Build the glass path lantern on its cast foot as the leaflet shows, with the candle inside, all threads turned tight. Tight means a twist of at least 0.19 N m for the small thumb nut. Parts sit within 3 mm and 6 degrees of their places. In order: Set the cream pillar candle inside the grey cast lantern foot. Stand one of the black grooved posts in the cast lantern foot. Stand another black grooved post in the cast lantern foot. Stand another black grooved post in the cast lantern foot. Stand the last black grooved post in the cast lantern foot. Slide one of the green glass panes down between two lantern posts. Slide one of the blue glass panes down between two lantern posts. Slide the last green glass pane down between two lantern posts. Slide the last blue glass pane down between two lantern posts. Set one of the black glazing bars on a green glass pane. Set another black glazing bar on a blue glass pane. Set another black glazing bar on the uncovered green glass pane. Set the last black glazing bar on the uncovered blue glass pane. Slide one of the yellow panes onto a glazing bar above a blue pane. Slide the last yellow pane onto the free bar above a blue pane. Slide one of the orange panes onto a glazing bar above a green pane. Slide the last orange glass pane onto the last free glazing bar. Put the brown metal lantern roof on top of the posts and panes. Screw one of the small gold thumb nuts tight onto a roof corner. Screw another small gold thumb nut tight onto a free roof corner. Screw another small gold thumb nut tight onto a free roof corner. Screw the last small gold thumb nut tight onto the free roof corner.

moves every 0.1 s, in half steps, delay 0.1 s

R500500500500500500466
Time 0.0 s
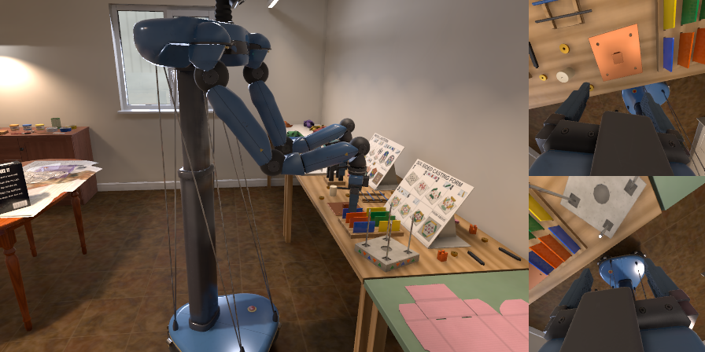C518 R589629553500600500469500405094e510584547 L602629662500600500469500405094e526593650

R502494490500502498500
R504486474501504494500
R507474448500506490500
R507462420500510486500
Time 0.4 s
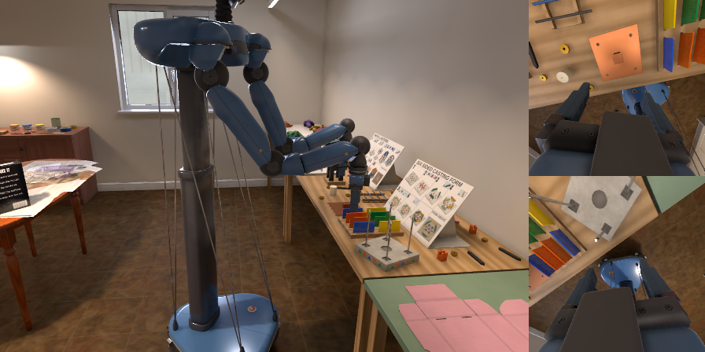C518 R589628550502600500467501405079e510585546 L602629662500600500469500405094e526593650

R505452399499512482500
R496446388497514479500
R488442387495514479500
R480440387493514481500
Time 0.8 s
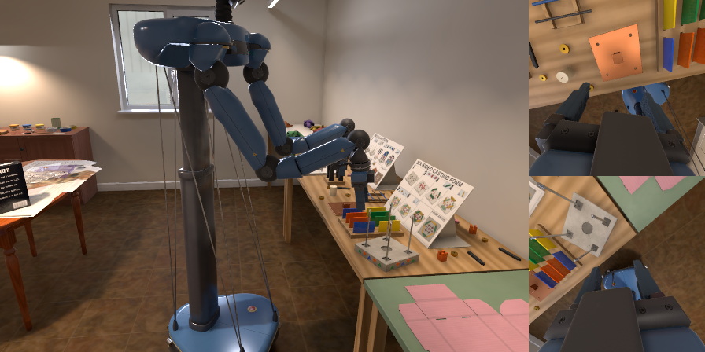C518 R590616526517598498458506409060e506587538 L602629662500600500469500405094e526593650

R470440388491516480500
R463438391491516480500
R455438395491514482500
R448438400489514482500
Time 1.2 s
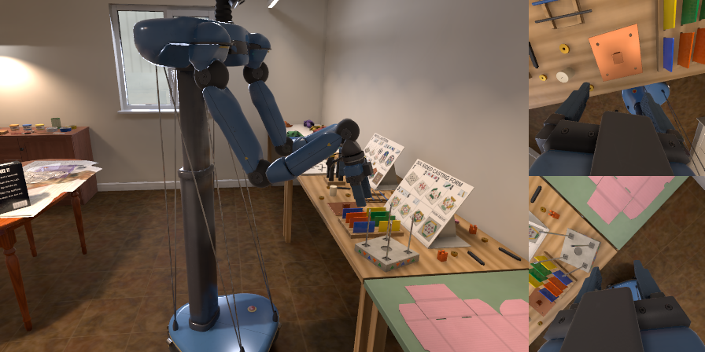C518 R582602501532594490449508414060e500589530 L602629662500600500469500405094e526593650

R439438405487516482500
R430438407485516483500
R423438414482516485500
R418438422482518485500
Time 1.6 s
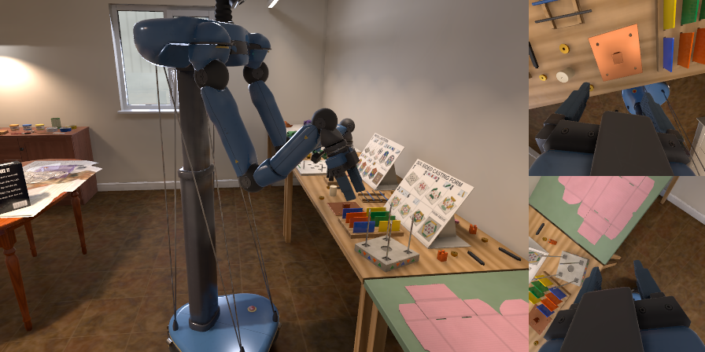C518 R568588480542587476441507420060e493591524 L602629662500600500469500405094e526593650

R411438428482518485500
R405438436482518487500
R408442446482516489500
R414448457481514491500
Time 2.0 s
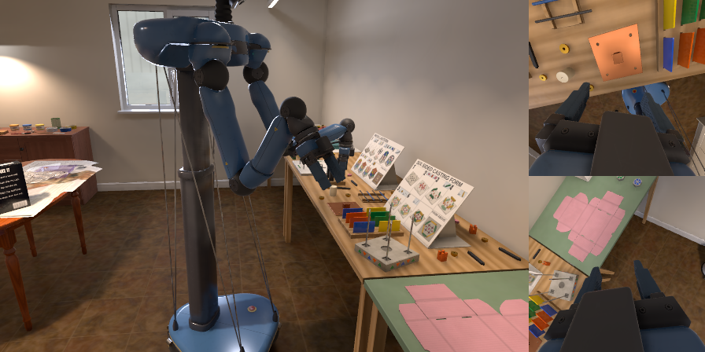C518 R547574465548578459431504428060e485593521 L602629662500600500469500405094e526593650

R432462470487512494500
R456476483490510496500
R477488492
hold
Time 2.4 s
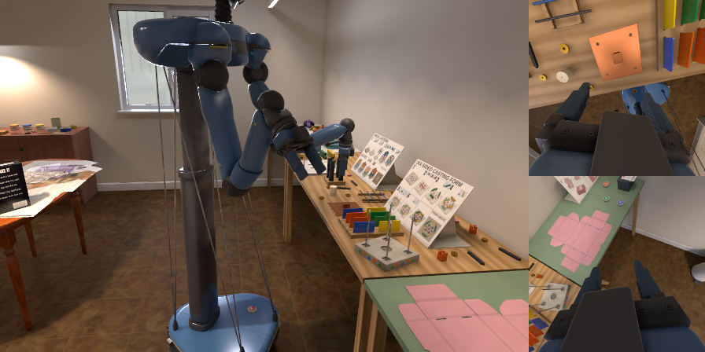C518 R535567459547571448426501433060e480595519 L602629662500600500469500405094e526593650

hold
hold
hold
B501500500
R500498500 B505501500
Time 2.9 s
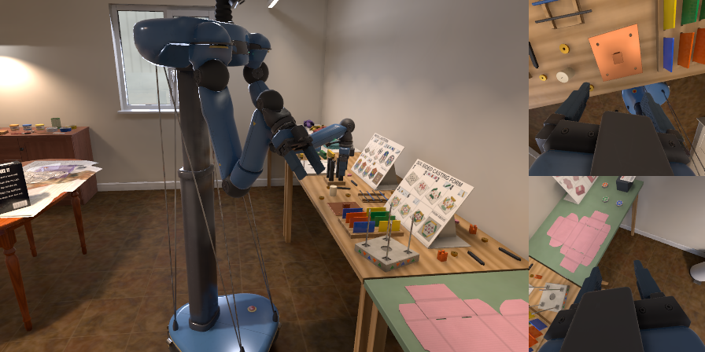C518 R534567459547571448425500433060e480595519 L602629662500600500469500405094e526593650

B511503500
B516504500
B521505500
B525506500
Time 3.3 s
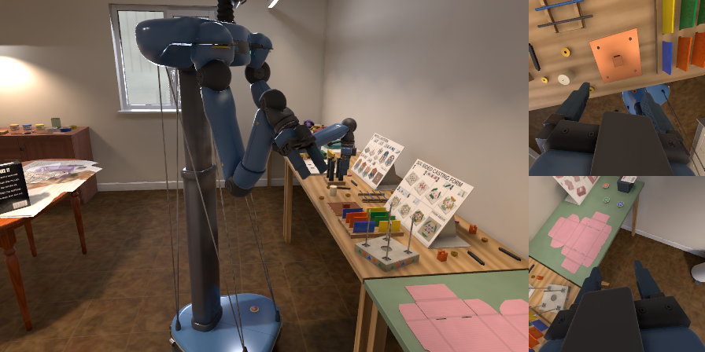C518 R537566459547571448425500433060e484594519 L606629662500600500469500405094e531593650

B528506500
B531507499
L498498500 B533507499
B534508500
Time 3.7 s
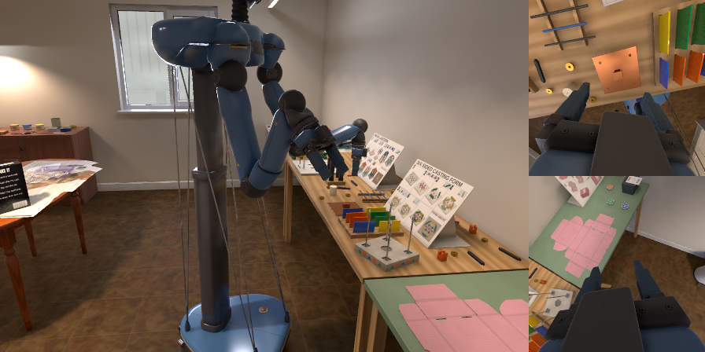C518 R549567457547571448425500433060e497594518 L617629661500600500469500405094e543593649

B535508500
B535508500
B533508500
B531507500
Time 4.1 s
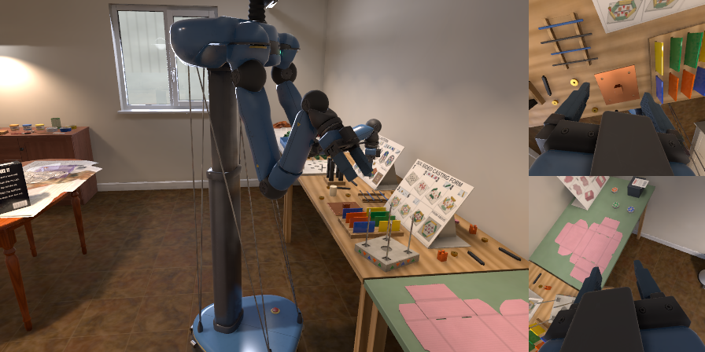C518 R567567456547571448425500433060e513594516 L635629659500600500469500405094e559593647

B529507499
B526506499
B522505500
B517504500
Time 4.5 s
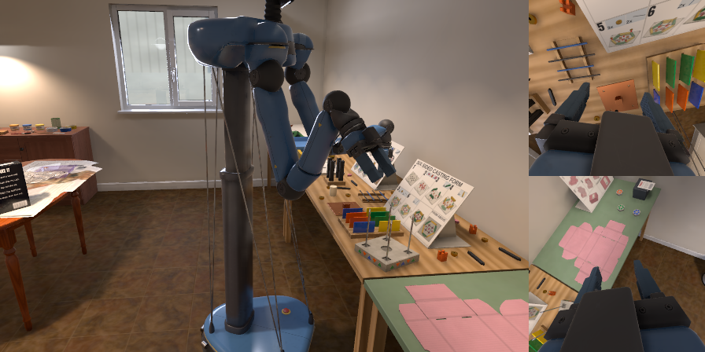C518 R580567454547571448425500434060e526594515 L649629657500600500468500405094e573593646

B513503500
B508502500
hold
hold
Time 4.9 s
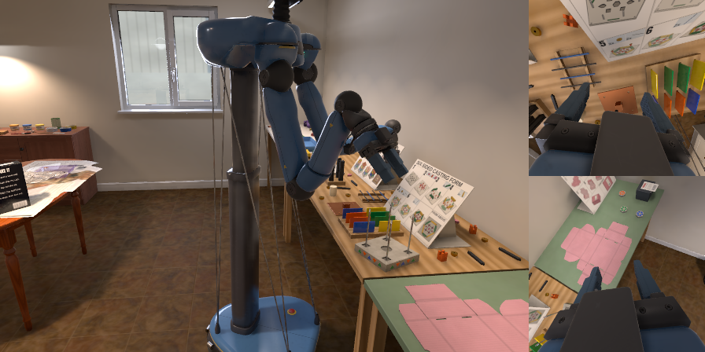C518 R587567454547571448425500434060e532594514 L655629657500600500468500405094e579593645

L493498503500500500470
L486502510
L478506523
L461512542
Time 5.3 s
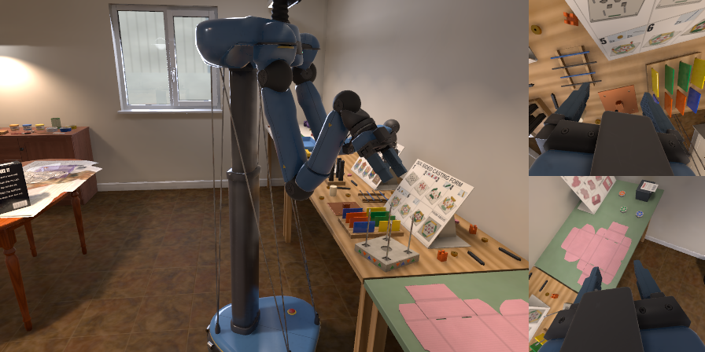C518 R586567454547571448425500434060e532594514 L653629658500600500468500405094e578594646

L442518559
L428520571
L421520576
L418522578
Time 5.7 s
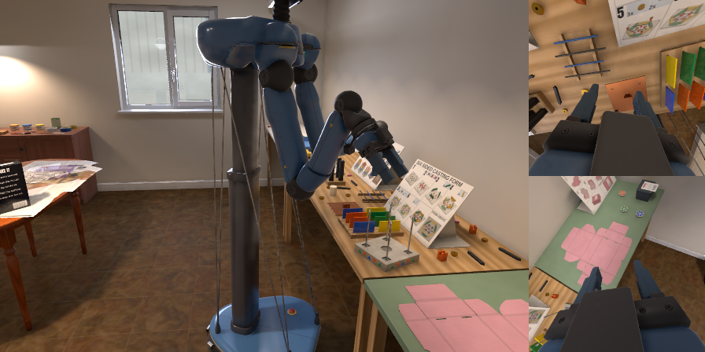C518 R587567454547571448425500434060e532594514 L642633670500600500468500405064e568597647

L418524578
L420526578
L422526579
L422530579
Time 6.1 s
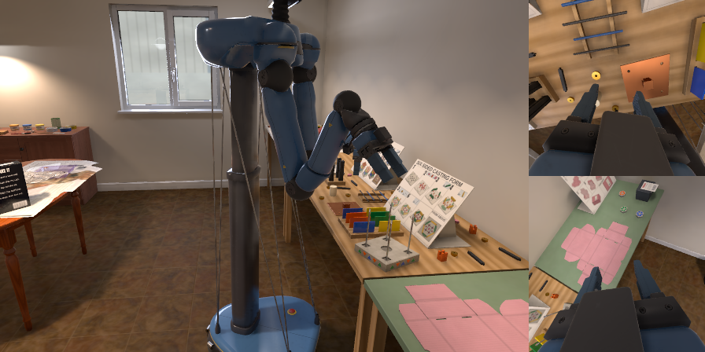C518 R586567454547571448425500434060e532594514 L624638688500600500468500405064e557599648

L423534577
L430538568
L442540557
L464544537
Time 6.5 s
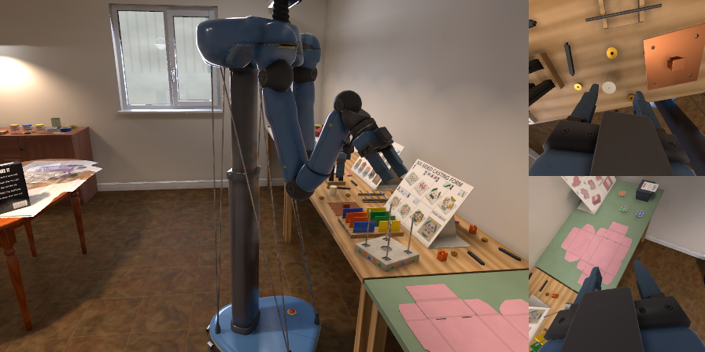C518 R586567454547571448425500434060e532594514 L607646704500600500468500405064e552600647

L483544517
L495538507
L500528502
L500514500
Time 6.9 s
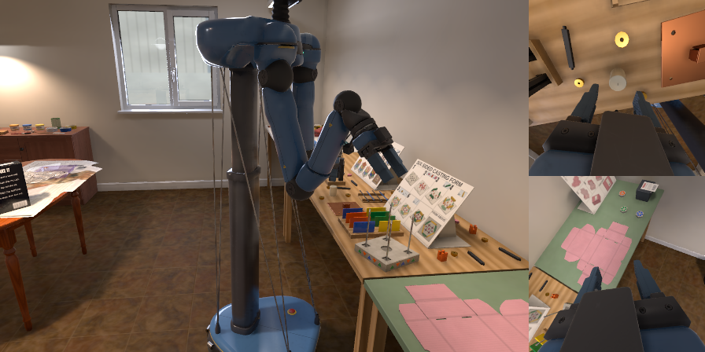C518 R586567454547571448425500434060e532594514 L602655709500600500468500405064e551600648

hold
L500500500
hold
hold
hold
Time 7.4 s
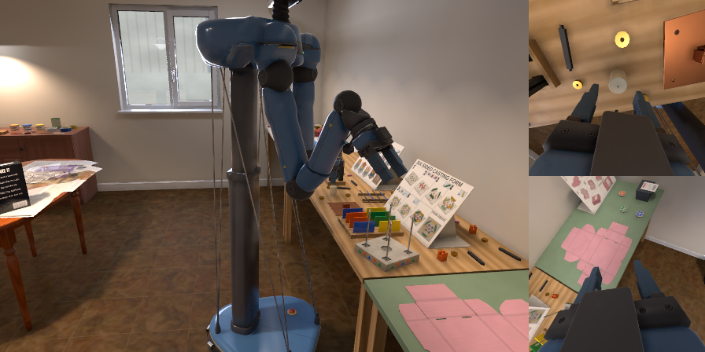C518 R586567454547571448425500434060e532594514 L602657709500600500468500405064e551600647

hold
hold
L502498500
hold
L500500500
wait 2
L498514498
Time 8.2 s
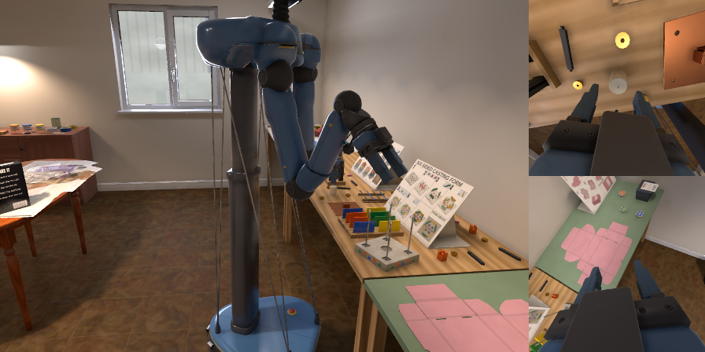C518 R586567454547571448425500434060e532594514 L602657709500600500468500405064e551600648

L497532495
L497550495
L500556500
L500546500
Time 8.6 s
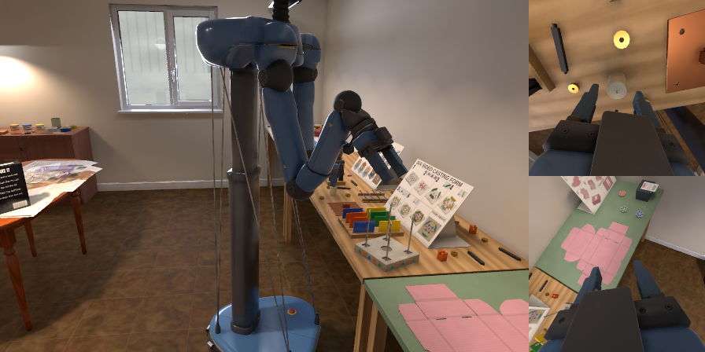C518 R586567454547571448425500434060e532594514 L601664709500600500468500405064e551600647

L500532500
L500516500
hold
hold
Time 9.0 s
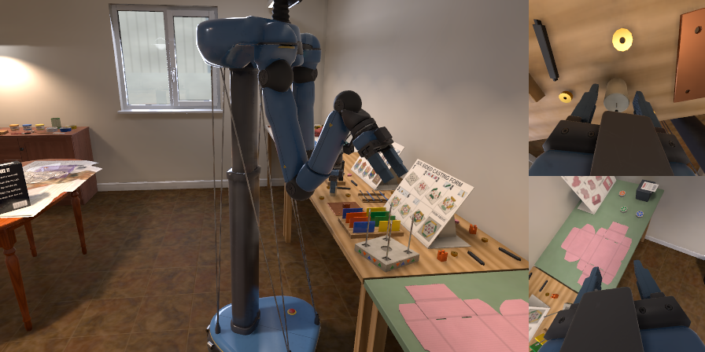C518 R586567454547571448425500434060e532594514 L602672709500600500468500405064e552600648

L500500500500498500469
hold
hold
L500500500
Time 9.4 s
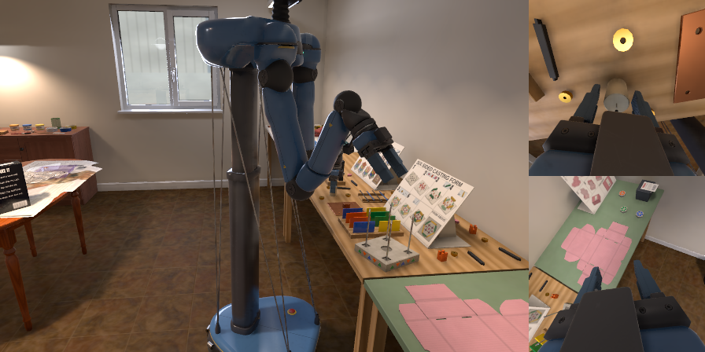C518 R586567454547571448425500434060e532594514 L602672709500600500469500405052e552600648

hold
hold
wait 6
L498484500500502500500
L501464496
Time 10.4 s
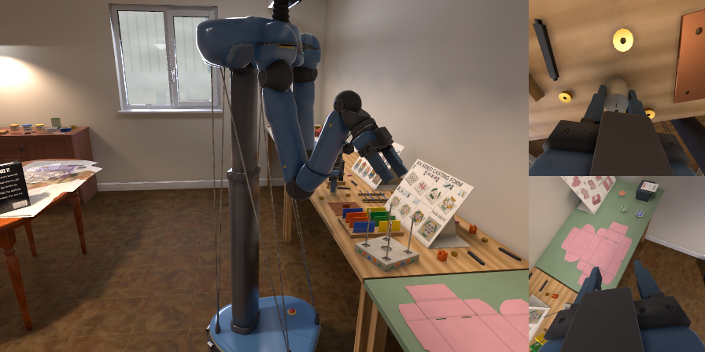C518 R586567454547571448425500434060e532594514 L602672709500600500469500405039e552600648

L505444481500506500500
L510434461498512500500
L517432434498514500500
L523438409500516500500
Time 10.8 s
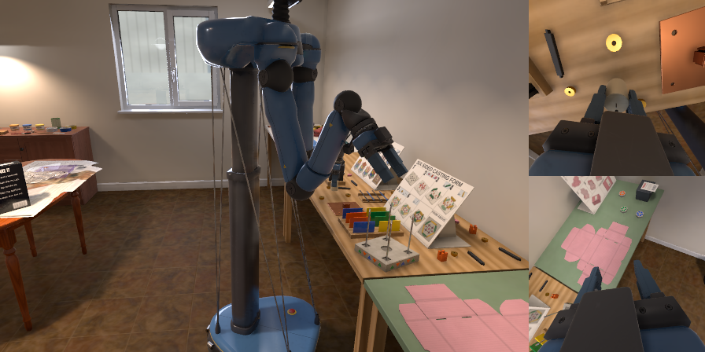C518 R586567454547571448425500434060e532594514 L603661704500600500464500407039e549600645

L529448397500516500500
L530458391498516500500
L530464389498514500500
L528468389498514500500
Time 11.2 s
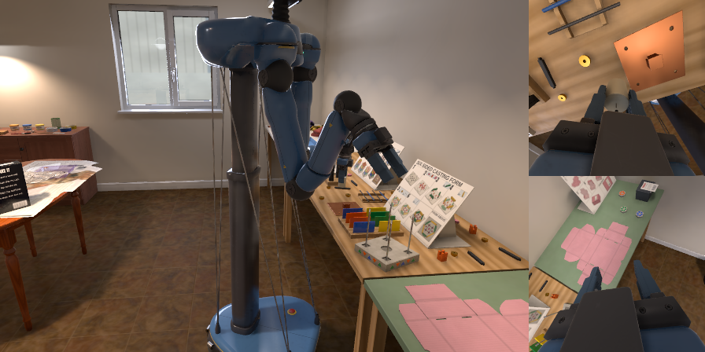C518 R586567454547571448425500434060e532594514 L609649682500600501453501412039e542600638

L528470389498514500500
L528472387498514500500
L527472385498514500500
L525470384498514500500
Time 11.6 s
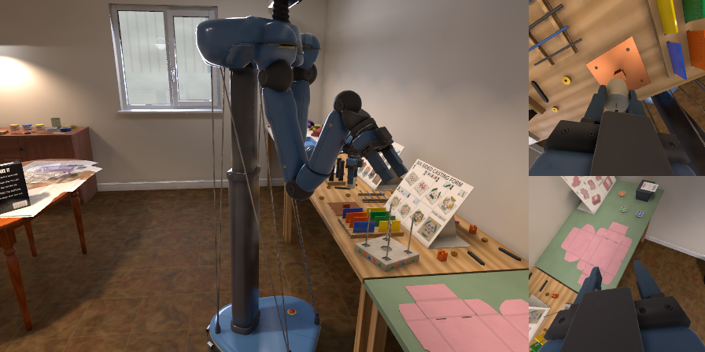C518 R586567454547571448425500434060e532594514 L615642658500600501444501417039e539600639

L523470384498514498500
L523470384497514495500
L521470384495514493500
L519470384495514491500
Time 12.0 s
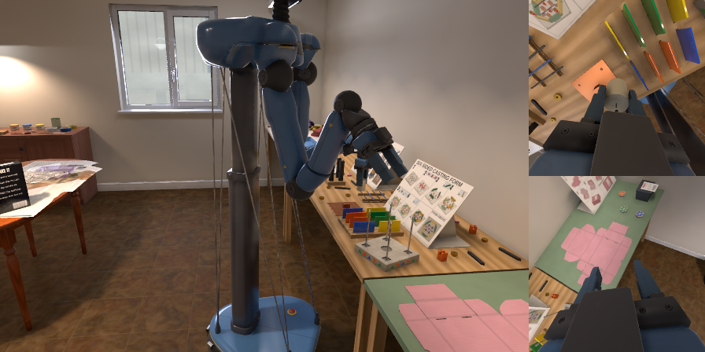C518 R586567454547571448425500434060e532594514 L620635632502600500435502424039e543600641

L517468381493516491500
L515468381493516491500
L513468381493514491500
L511468380491514492500
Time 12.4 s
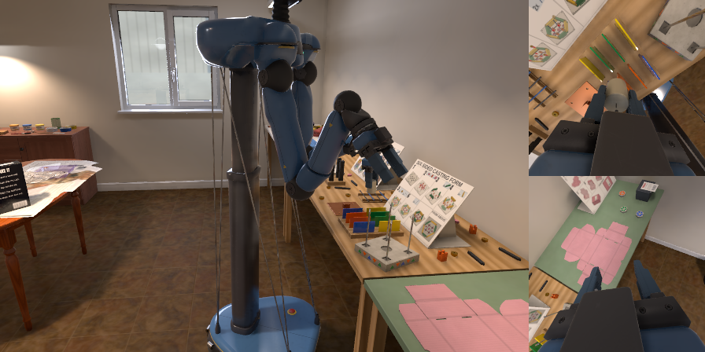C518 R586567454547571448425500434060e532594514 L623628606508600497427504432039e550600638

L507468380491514494500
L505468381493514495500
L503470381494514497500
L501472381496516499500
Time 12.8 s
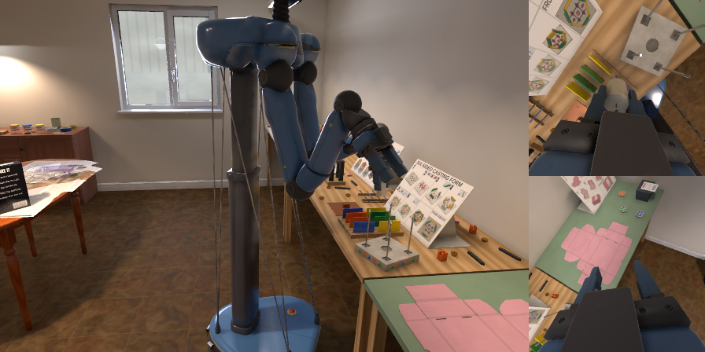C518 R586567454547571448425500434060e532594514 L624621580513599491420505440039e560598629

L501476381498516502500
L500484387501516504500
L499496409505514507500
L498510435509510510500
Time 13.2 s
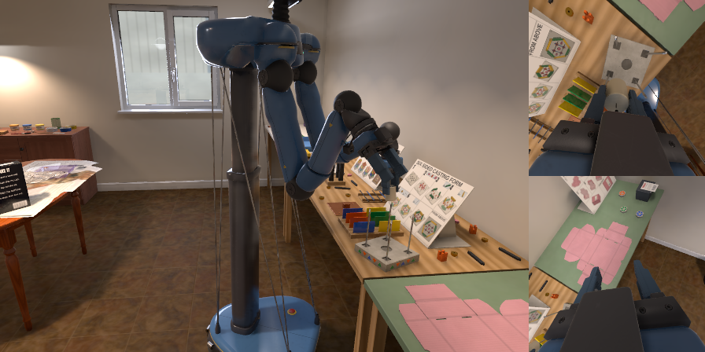C518 R586567454547571448425500434060e532594514 L624616554510599489414503450039e570593614

L498528465512508512500
L498542489514504512500
L498556500509502508500
L498564500504500503500
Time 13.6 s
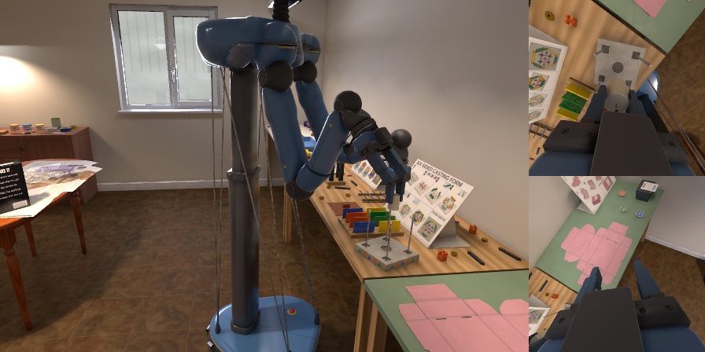C518 R586567454547571448425500434060e532594514 L624621545502600497411500455039e575588605

L498566500
L500564500
L500550502
L500534502
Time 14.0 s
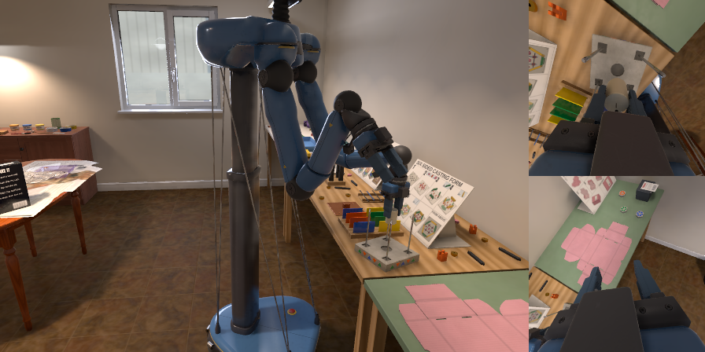C518 R586567454547571448425500434060e532594514 L624637545499600500411500455039e573589606

L500516500
hold
hold
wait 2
L500512500
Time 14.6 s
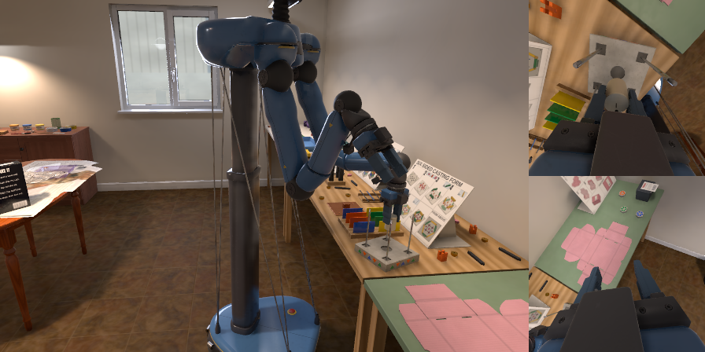C518 R586567454547571448425500434060e532594514 L624642545500600500411500455039e573589607

L498530500
L498550500
L498564500
L498566500
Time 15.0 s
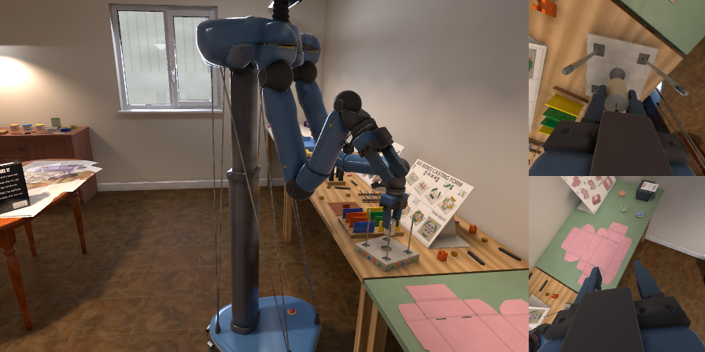C518 R586567454547571448425500434060e532594514 L623648545499600500411500455039e573589607

L498558500
L498544500500500500500
L498530500
L500520500
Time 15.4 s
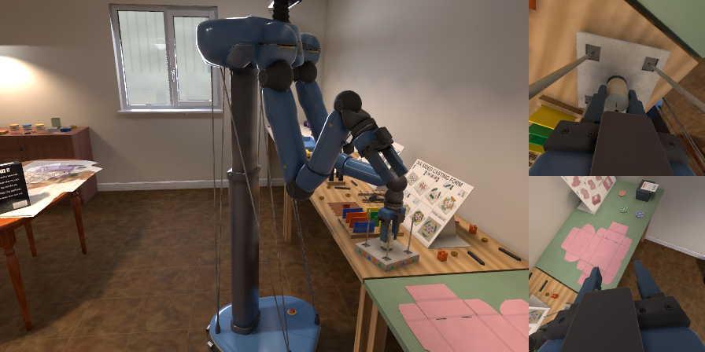C518 R586567454547571448425500434060e532594514 L623661545499600500411500455039e573589606

L500516500
hold
hold
hold
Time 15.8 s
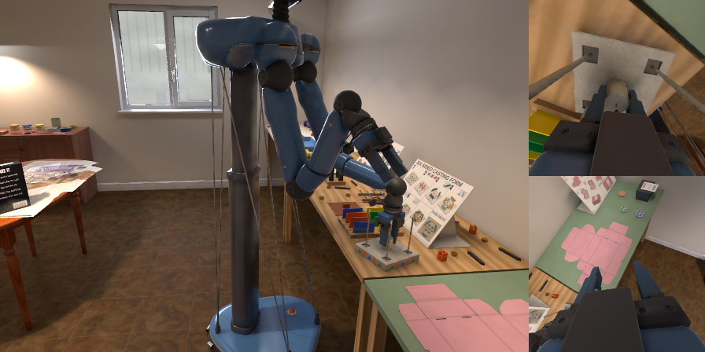C518 R586567454547571448425500434060e532594514 L623665545500600500411500455039e574588605

L500502500500500500517
hold
hold
hold
hold
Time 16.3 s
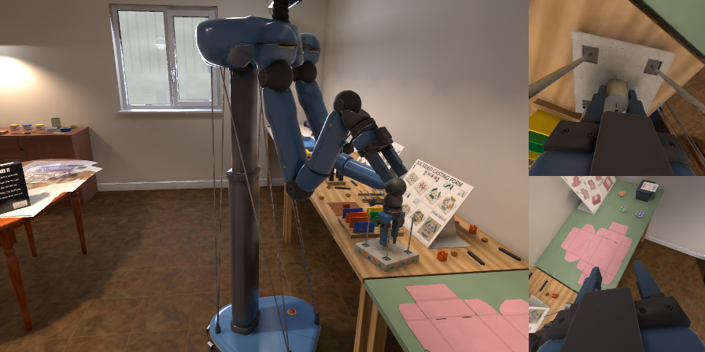C518 R586567454547571448425500434060e532594514 L623665545500600500411500455039e574588605

L500500500
hold
hold
L500480502
L500458502
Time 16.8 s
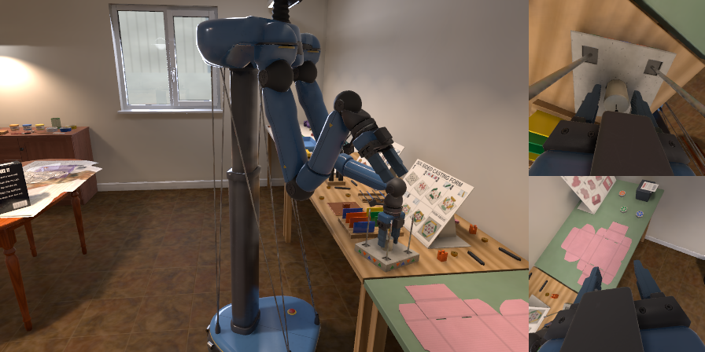C518 R586567454547571448425500434060e532594514 L623665545500600500411500455056e574588605

L500430500
L500406500
L500390498
L500388500
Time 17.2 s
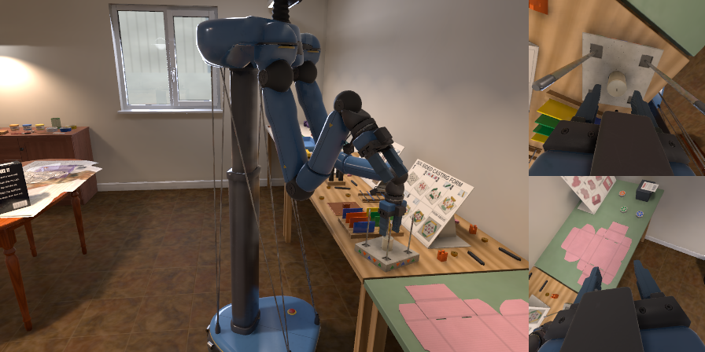C518 R586567454547571448425500434060e532594514 L623650545500600500411500455056e572589607

L500406500
L499428504
L500448522498494500500
L501462547496488497500
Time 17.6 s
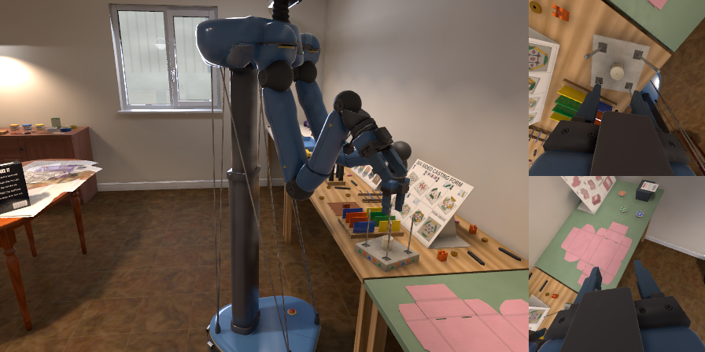C518 R586567454547571448425500434060e532594514 L623631545500600500411500455056e573589606

L501474579491484492500
L503480606486482488488
L501486618488482488500
L500492624491482490500
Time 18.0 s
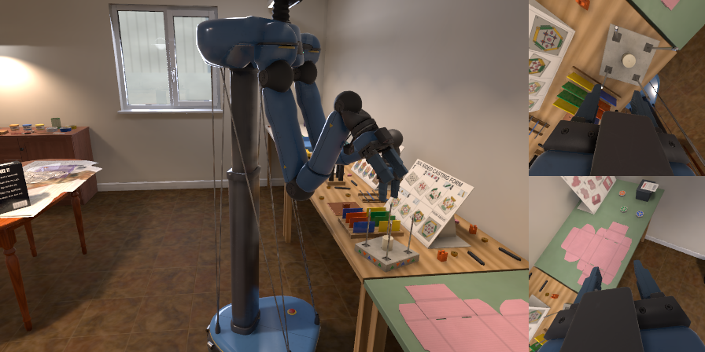C518 R586567453547571448425500434060e532594514 L624623558505600494415501447056e567595618

L500498624495482493500
L500502624497482495500
L502502624500482498500
L502502624500482498500
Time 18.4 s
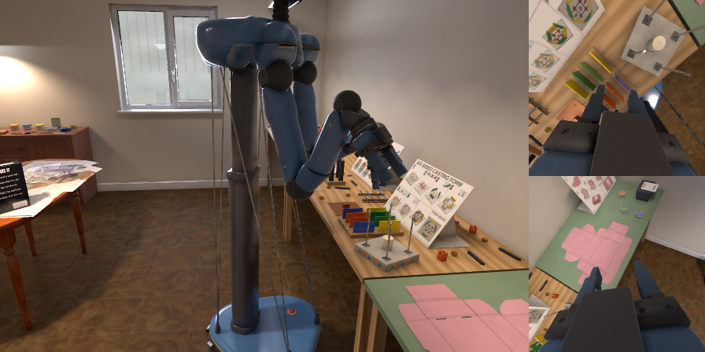C518 R586567454547571448425500433060e532594514 L623622586512599489424502435044e555599634

L500502626500482498500
L500502628502482498500
L500502626502482498500
L500504626500482498500
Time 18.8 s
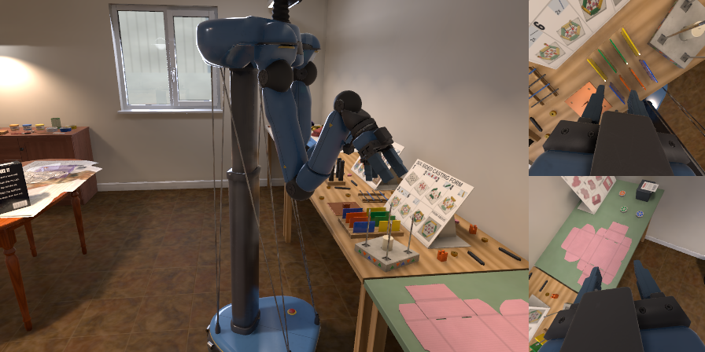C518 R586567454547571448425500434060e532594514 L624622617515598490435502424044e545600640

L502502626500480498500
L502502626500482498500
L502502626500482498500
L502502626500482498500
